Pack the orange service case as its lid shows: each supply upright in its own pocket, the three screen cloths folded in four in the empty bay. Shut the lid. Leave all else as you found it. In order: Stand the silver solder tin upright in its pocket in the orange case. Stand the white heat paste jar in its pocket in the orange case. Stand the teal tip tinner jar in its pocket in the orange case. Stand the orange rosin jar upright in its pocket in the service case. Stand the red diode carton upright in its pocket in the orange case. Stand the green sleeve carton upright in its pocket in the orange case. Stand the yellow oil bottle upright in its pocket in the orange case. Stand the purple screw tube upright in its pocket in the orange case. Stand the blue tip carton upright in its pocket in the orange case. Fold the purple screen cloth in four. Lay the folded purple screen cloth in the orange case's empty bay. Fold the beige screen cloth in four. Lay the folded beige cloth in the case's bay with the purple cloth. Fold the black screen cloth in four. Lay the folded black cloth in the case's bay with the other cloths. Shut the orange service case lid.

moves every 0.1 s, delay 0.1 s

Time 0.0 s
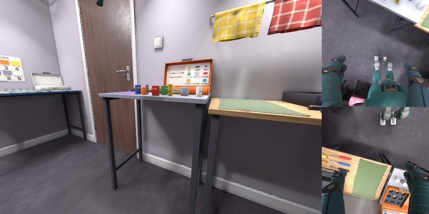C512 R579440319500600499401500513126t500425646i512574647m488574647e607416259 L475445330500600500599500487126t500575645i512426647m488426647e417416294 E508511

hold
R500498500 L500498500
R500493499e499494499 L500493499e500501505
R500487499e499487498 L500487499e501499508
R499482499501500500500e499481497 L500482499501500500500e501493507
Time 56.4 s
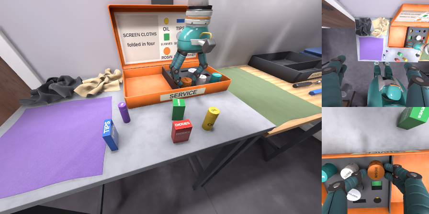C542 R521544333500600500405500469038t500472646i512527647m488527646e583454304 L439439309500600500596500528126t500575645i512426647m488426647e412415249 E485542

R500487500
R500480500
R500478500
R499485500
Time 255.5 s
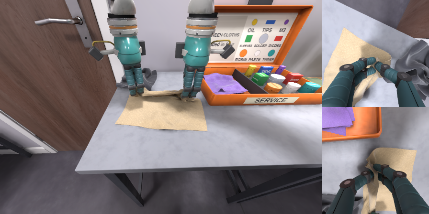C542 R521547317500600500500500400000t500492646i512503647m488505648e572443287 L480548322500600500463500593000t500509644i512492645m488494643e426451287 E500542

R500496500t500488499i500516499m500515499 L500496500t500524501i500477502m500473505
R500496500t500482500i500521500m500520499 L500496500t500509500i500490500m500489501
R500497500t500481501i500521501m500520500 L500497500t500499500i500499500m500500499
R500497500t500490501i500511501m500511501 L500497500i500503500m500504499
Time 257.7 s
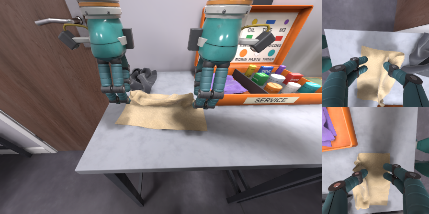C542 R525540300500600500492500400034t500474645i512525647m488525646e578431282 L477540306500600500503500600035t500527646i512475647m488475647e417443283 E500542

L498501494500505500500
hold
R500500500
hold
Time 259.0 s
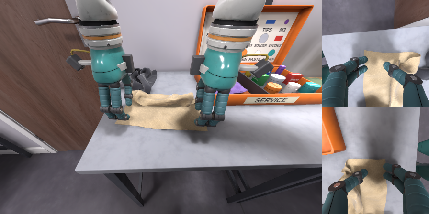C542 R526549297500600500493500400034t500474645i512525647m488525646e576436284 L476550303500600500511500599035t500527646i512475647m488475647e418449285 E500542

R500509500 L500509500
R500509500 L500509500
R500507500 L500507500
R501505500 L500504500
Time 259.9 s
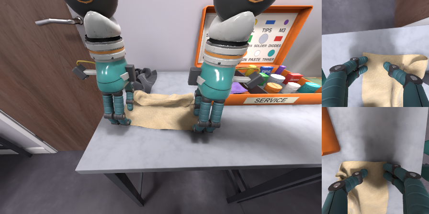C542 R526554297500600500493500400034t500474645i512525646m488525646e575439285 L477554303500600500511500599034t500526646i512475646m488475646e419451285 E500542

Rt500505500m500496500
Rt500505500i500496500m500496500 Lt500495500i500504500m500504500
Rt500505500i500496500m500496500 Lt500495500i500504500m500504500
Rt500505500i500496500m500496500 Lt500495500i500504500m500504500
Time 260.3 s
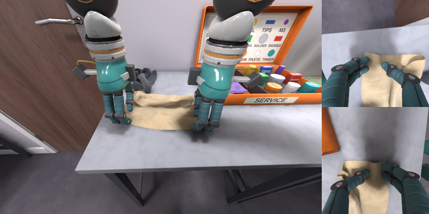C542 R526554297500600500493500400024t500479645i512521646m488521646e575439286 L477554303500600500511500599025t500521645i512479646m488479646e419451286 E500542

Rt500505500m500496500 Lt500495500i500504501m500504501
Rt500505500i500497500m500496500 Lt500495500i500504501m500504501
Rt500504501i500497501m500496501 Lt500495500m500504500
Rt500504500i500497501 Lt500495500i500504500m500505500
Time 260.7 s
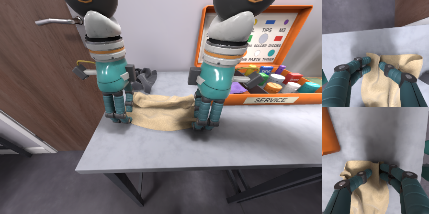C542 R526554297500600500493500400015t500485645i512517646m488516646e575439286 L477554303500600500511500599014t500515645i512484646m488484646e419451286 E500542

Rt500505500i500496500m500496500 Lt500495500i500505500m500505500
Rt500505500i500495500m500495500 Lt500495500
Rt500505500m500495500 Lt500495500i500504500m500504500
Rt500505500i500496500m500496500 Lt500495500i500504501m500504501
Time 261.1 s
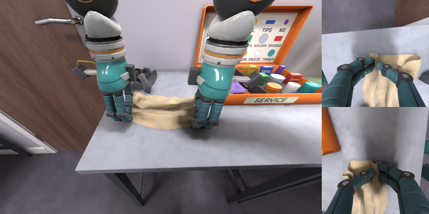C542 R526553297500600500493500400006t500490646i512513646m488512647e575439285 L477554303500600500511500599004t500510646i512488646m488488646e419451286 E500542

R501502500t500503500i500495500m500495500 Lt500495500
Rt500500499m500495500 Lt500494500i500505500m500505500
Ri500495500m500494499 Lt500498499i500506500m500506500
Ri500495500m500495500 Li500502500m500506500
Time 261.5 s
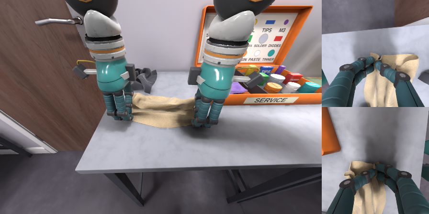C542 R526553297500600500493500400000t500491645i512509646m488507646e575439285 L477553303500600500511500599000t500508647i512490647m488492647e419451286 E500542

Rm500495500 Li500501499m500506499
Ri500495500m500495500 Lm500507499
Ri500495500m500495500 Lt500489496i500508497m500507497
Rt500501500i500495500m500499500 Lt500482491i500514494m500512494
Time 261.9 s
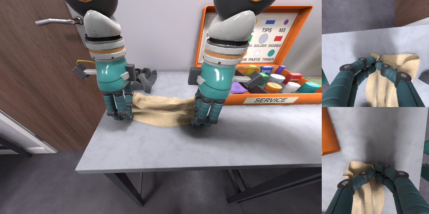C542 R526553297500600500493500400000t500488646i512505647m488504647e575439286 L477553303500600500511500599000t500509646i512491647m488496647e419451286 E500542

Rt500505498i500497498m500496498 Lt500476487i500518492m500516491
Rt500514494i500491495m500490495
Rt500521489i500486492m500484492 Lt500479488
Rt500523488i500484492m500483491
hold
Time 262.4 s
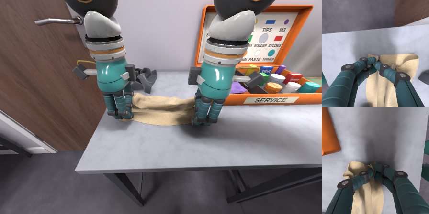C542 R526553297500600500493500400000t500489645i512503646m488503646e575439285 L477554303500600501511499599000t500507645i512494646m488497646e419451285 E500542

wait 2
R500499500 L499500499
R500497500 L499498499
R500493500 L500493499
R500489500 L500489499
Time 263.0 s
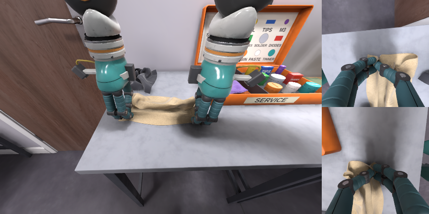C542 R526552297500600500493500400000t500490645i512503646m488502646e575438285 L477552303500600500511500599000t500506645i512494646m488497646e418450285 E500542

R500488500 L501488499
R499489499 L501490499
R499491500 L500491499
R500494500 L500493499
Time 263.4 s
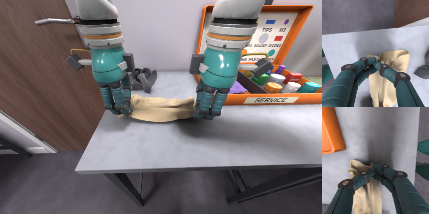C542 R526547297500600500493500400000t500490645i512503646m488502646e576434284 L477547303500600500511500599000t500506645i512494646m488497646e418447284 E500542

hold
hold
hold
R499500500
hold
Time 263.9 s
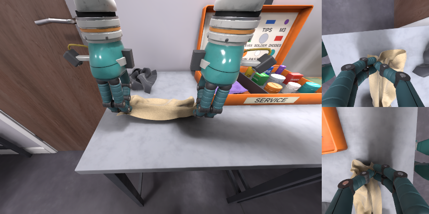C542 R526546297500600500493500400000t500490645i512503646m488502646e577434283 L477546303500600500511500599000t500506645i512494646m488497646e417447284 E500542

L500501500
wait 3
R500495499 L500496498
R500489498 L500489497500499500500
R500482497500499500500 L500482495500498500500e498485496
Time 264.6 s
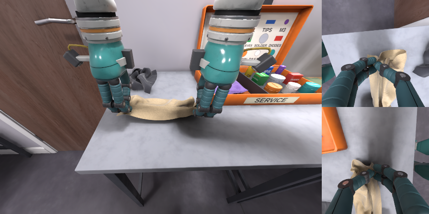C542 R526545297500600500493500400000t500490645i512503646m488502646e577432283 L477545302500600500510500599000t500506645i512494646m488497646e417445284 E500542

R500478495 L500478493500498500500
R500475495500499500500e504482491 L500476493500498500500
R499475495500498500500 L500475493500498500500
R499475495 L500476492499498500500
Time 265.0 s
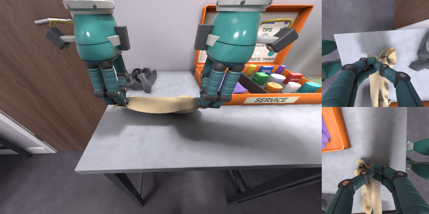C542 R526535295500600500495500400000t500490645i512503646m488502646e580425279 L477536299500600500507500600000t500506645i512494646m488497646e415438281 E500542

R499475494 L500476492499497500500
R500475494500499500500 L500476492
R500476494 L499476492500498500500
R500476493499499500500 L500476491
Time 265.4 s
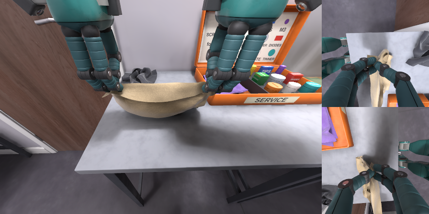C542 R526524293500600501496501400000t500490645i512503646m488502646e583419274 L477525296500600500504500600000t500506645i512494646m488497646e412432278 E500542

R499476493499499500500 L500477491
R500477492500499499500 L500477491500499501500e498484491
R500477492500499499500 L500476490e498483490
R500476492500499500500 L500476490e496486490
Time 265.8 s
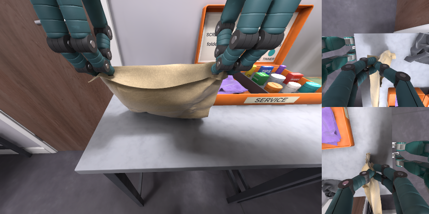C542 R525513290500600500498500400000t500490645i512503646m488502646e586414269 L477514292500600501502499600000t500506645i512494646m488497646e411425274 E500542

R500477492 L499478490499499500500e495488491
R499477492500499500500 L500477491
R500478492 L500478490499499500500
R500480494500499500500 L500480492500499500500
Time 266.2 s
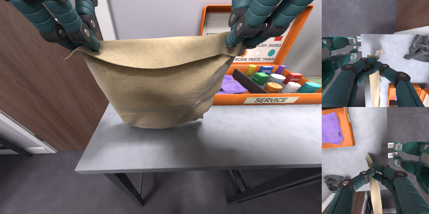C542 R525503286500600500499500400000t500490645i512503646m488502646e589409265 L477504288500600500501500600000t500506645i512494646m488497646e409420270 E500542

R500487495 L500487494
R500494497 L500494497
hold
hold
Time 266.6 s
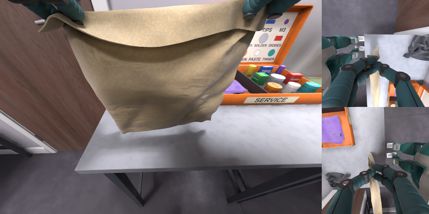C542 R525498284500600500500500400000t500490645i512503646m488502646e590408263 L477499286500600500500500600000t500506645i512494646m488497646e408418268 E500542

hold
hold
hold
L500500501
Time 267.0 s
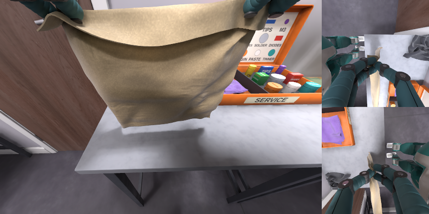C542 R525498284500600500500500400000t500490645i512503646m488502646e590408263 L477499286500600500500500600000t500506645i512494646m488497646e408418268 E500542

hold
hold
hold
hold
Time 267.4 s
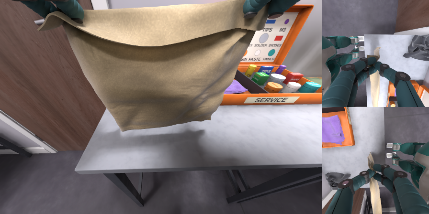C542 R525498284500600500500500400000t500490645i512503646m488502646e590408263 L477499286500600500500500600000t500506645i512494646m488497646e408418268 E500542

hold
hold
hold
L500499500
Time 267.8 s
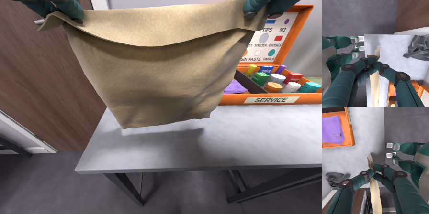C542 R525498284500600500500500400000t500490645i512503646m488502646e590408263 L477499286500600500500500600000t500506645i512494646m488497646e408418268 E500542

hold
hold
hold
hold
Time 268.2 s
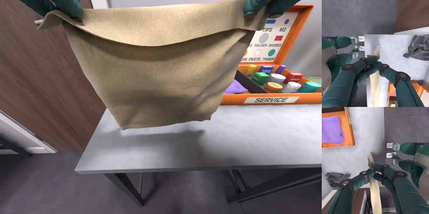C542 R525498284500600500500500400000t500490645i512503646m488502646e590408263 L477499286500600500500500600000t500506645i512494646m488497646e408418268 E500542

hold
hold
hold
hold
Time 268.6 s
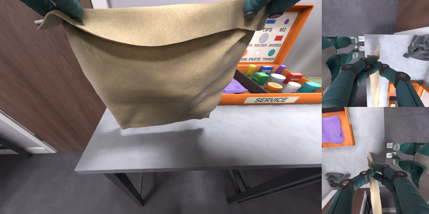C542 R525498284500600500500500400000t500490645i512503646m488502646e590408263 L477499286500600500500500600000t500506645i512494646m488497646e408418268 E500542

hold
hold
hold
hold
R500504498e498499500 L501500498
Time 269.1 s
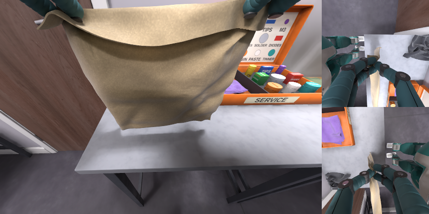C542 R525498284500600500500500400000t500490645i512503646m488502646e590408263 L477499286500600500500500600000t500506645i512494646m488497646e408418268 E500542

R501508496e498499500 L502500496
R502514496e498502503 L503500496
R502518499e497505506 L503503498
R501518506 L502508506
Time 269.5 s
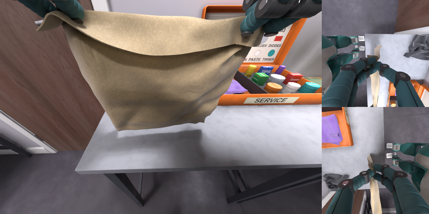C542 R526504283500600500500500400000t500490645i512503646m488502646e589409265 L478500285500600500500500600000t500506645i512494646m488497646e409418268 E500542

R500514513 L501510514
R500514518 L500513517
R500512519 L500512519
R500511519 L501511519
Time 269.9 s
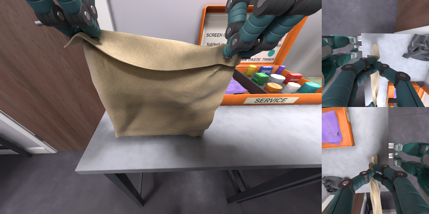C542 R526510290500600500500500400000t500490645i512503646m488502646e587413269 L478505291500600500500500600000t500506645i512494646m488497646e411422271 E500542

R500511519 L501511518
R500512518 L500512517
R500514516 L500514516
R500515515 L500515515
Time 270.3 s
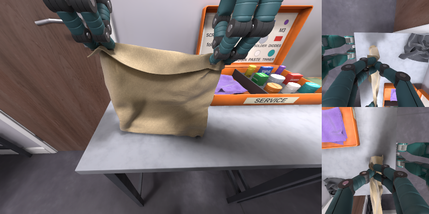C542 R526516297500600500500500400000t500490645i512503646m488502646e585418273 L478510299500600500500500600000t500506645i512494646m488497646e413426275 E500542

R501516515 L500516515
R500516515 L500516515
R500516515 L500516515
R500515514 L500515515
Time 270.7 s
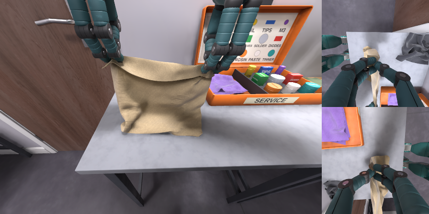C542 R526522304500600500500500400000t500490645i512503646m488502646e583424277 L478517305500600500500500600000t500506645i512494646m488497646e415431278 E500542

R500516514 L501516514
R500516515 L501516514
R500516515 L500516515
R500515515 L500515515
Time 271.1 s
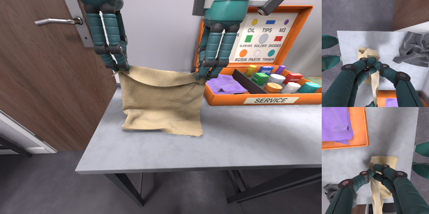C542 R526529310500600500500500400000t500490645i512503646m488502646e581430280 L478524312500600500500500600000t500506645i512494646m488497646e417436281 E500542

R500515514e493510507 L500515514
R500513511 L501512512e506507505
R500509508 L500510508e505504503
R500503505 L500503505
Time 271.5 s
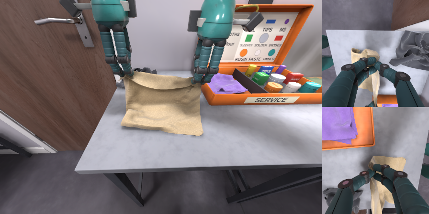C542 R526534315500600500500500400000t500490645i512503646m488502646e578433283 L478529317500600500500500600000t500506645i512494646m488497646e420439283 E500542

hold
hold
hold
hold
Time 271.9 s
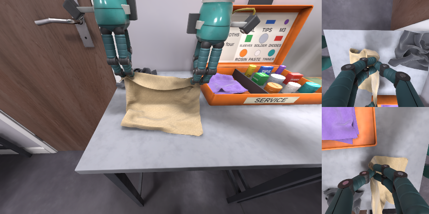C542 R526535316500600500500500400000t500490645i512503646m488502646e578434283 L478530317500600500500500600000t500506645i512494646m488497646e420440283 E500542

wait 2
R500495499 L500494499
R500488498 L500488498
R500481496 L501480496
R500477495 L501476495
